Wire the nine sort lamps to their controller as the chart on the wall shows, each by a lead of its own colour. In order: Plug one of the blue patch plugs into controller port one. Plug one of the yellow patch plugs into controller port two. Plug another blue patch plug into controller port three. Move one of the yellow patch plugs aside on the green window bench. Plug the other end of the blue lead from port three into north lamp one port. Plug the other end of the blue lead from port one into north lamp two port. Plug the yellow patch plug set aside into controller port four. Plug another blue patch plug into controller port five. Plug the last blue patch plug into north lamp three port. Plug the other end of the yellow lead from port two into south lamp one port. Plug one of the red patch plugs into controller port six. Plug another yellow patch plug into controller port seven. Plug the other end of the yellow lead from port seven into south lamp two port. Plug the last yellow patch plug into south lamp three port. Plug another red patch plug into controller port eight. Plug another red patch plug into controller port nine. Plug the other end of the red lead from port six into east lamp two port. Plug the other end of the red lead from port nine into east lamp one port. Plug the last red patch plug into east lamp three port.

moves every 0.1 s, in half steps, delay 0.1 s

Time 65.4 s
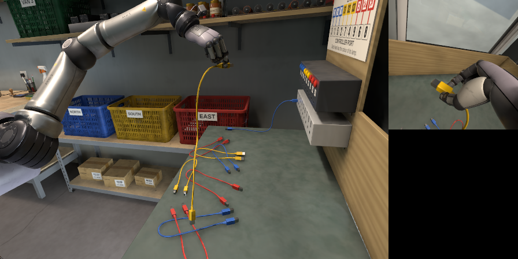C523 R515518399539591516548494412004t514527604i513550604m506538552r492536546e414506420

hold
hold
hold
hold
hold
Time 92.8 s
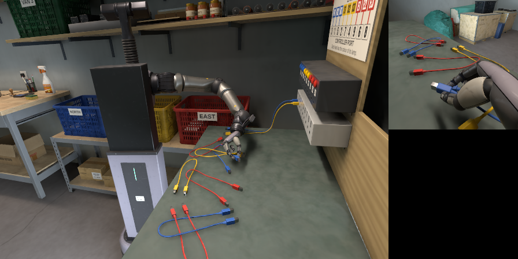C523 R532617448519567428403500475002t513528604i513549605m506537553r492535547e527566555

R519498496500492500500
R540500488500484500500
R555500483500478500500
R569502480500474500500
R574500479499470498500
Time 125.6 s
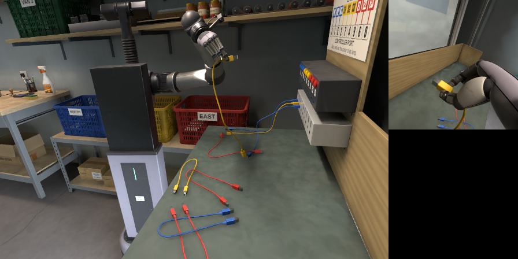C523 R521517424555580475488479403002t515529604i513549605m506538553r491536546e520542504

hold
hold
hold
R498498504
hold
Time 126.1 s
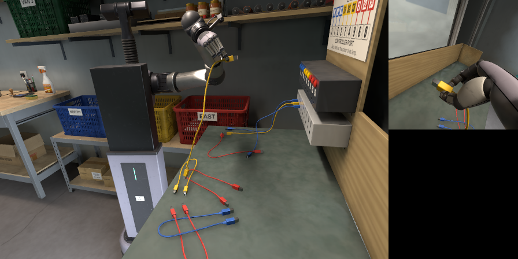C523 R521517424555580475488479403002t515529604i513549604m506538553r491536546e520542504

hold
hold
R499498503
hold
hold
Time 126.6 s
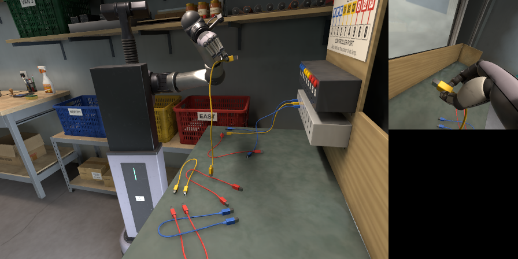C523 R521517424555580475488479403002t515529604i513549604m506538553r491536546e520542504

R498498504
hold
hold
hold
hold
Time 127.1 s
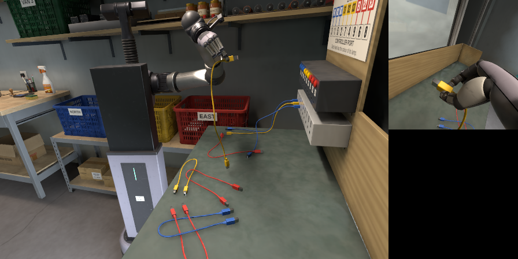C523 R521518424555580475488479403002t515529604i513549604m506538553r491536546e520542504

hold
hold
hold
hold
hold
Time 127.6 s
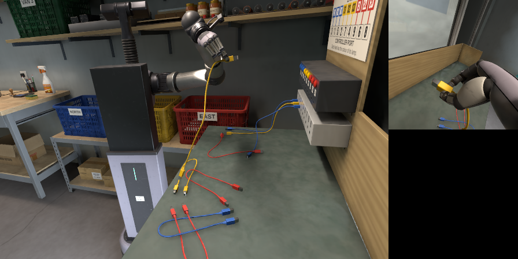C523 R521518424555580475488479403002t515529604i513549604m506538553r491536546e520542504

hold
hold
hold
hold
hold
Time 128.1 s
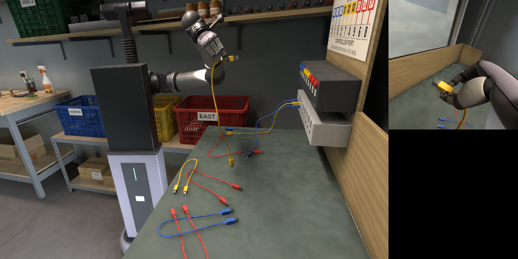C523 R521518424555580475488479403002t515529604i513549604m506538553r491536546e520542504

hold
hold
hold
hold
hold
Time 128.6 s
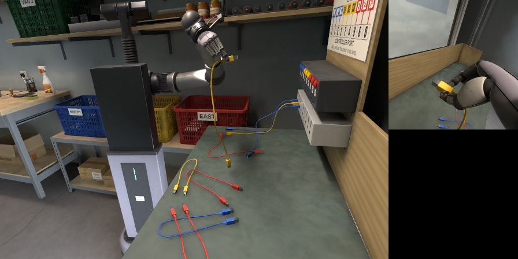C523 R521518424555580475488479403002t515528604i513549604m506538553r491536546e520542504

hold
hold
hold
hold
hold
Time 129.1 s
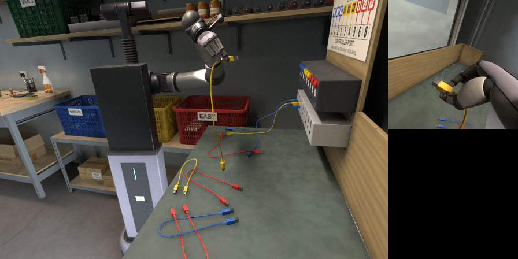C523 R521518424555580475488479403002t515528604i513549604m506538553r491536546e520542504

hold
hold
hold
hold
hold
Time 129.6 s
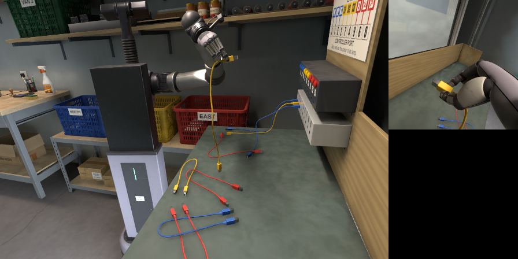C523 R521518424555580475488479403002t515528604i513549604m506538553r491536546e520542504

hold
hold
Rt499511496i501491497
hold
hold
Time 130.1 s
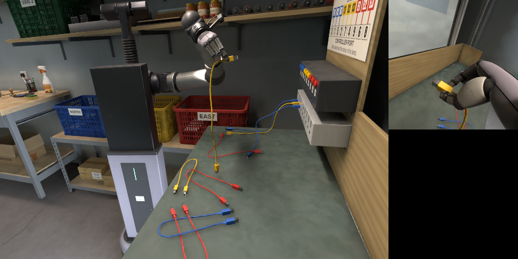C523 R521518424555580475488479403002t514529604i513549605m506538553r491536546e520542504

hold
hold
hold
hold
hold
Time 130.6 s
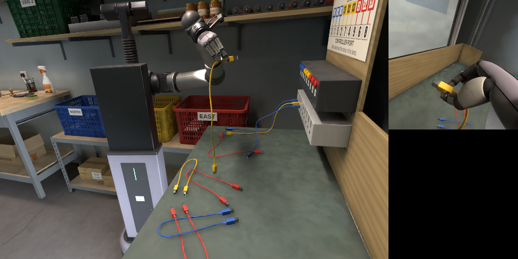C523 R521518424555580475488479403002t514529603i513550605m506538553r491536546e520542504

hold
hold
hold
hold
hold
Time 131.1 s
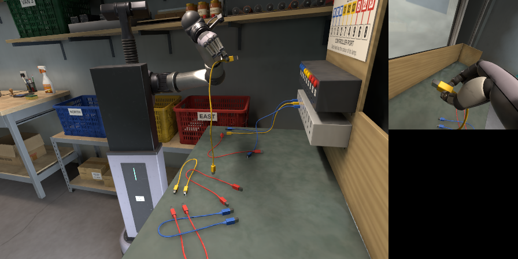C523 R521518424555580475488479403002t513529603i513550605m506538553r491536546e520542504

hold
hold
Rt501510497i502489497
hold
hold
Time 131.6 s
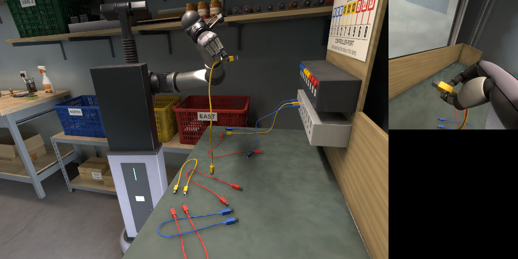C523 R521518424555580475488479403002t514529604i513550605m506538553r491536546e520542504

hold
hold
hold
hold
hold
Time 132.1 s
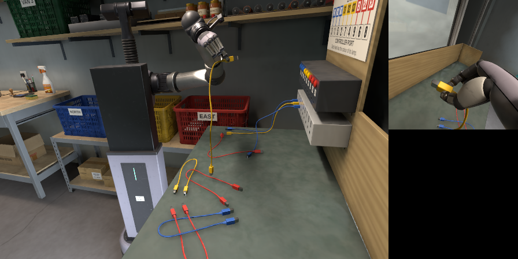C523 R521518424555580475488479403002t514529604i514550605m506538553r491536546e520542504

hold
hold
hold
hold
hold
